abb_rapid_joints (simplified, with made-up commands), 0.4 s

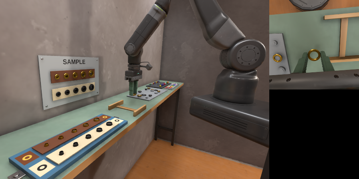R joints -46 46 98 0 36 15, 418 275 63, 0 -1 -100, -52 85 -1, 33. Torso joints 494. Base. Camera -217 654 244, 83 -51 -22, -51 -86 5
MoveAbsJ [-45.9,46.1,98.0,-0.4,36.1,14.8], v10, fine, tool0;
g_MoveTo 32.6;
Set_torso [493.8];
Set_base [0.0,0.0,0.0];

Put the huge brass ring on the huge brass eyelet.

MoveAbsJ [-59.7,47.9,93.5,0.3,38.8,28.0], v300, fine, tool0;
g_MoveTo 0.0;
Set_base [0.1,-0.2,0.0];
